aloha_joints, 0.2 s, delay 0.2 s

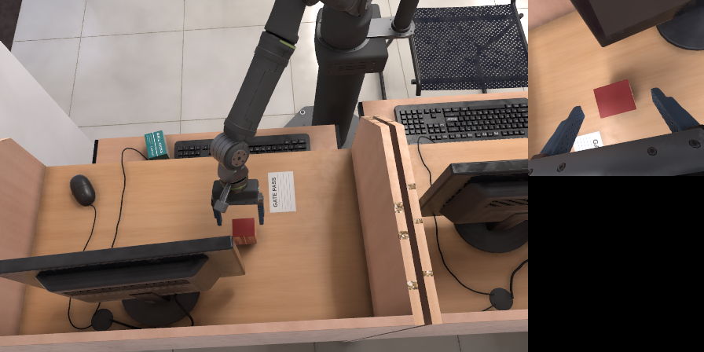R joints -56 50 74 28 36 -51, 365 615 870, -2 47 -88, 100 -5 -4, 100. Camera 274 948 1951, 2 -39 -92, -100 5 -4
[-0.971, 0.872, 1.287, 0.486, 0.636, -0.887, 0.90]

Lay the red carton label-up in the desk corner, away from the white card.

[-0.985, 0.871, 1.288, 0.468, 0.622, -0.927, 0.90]
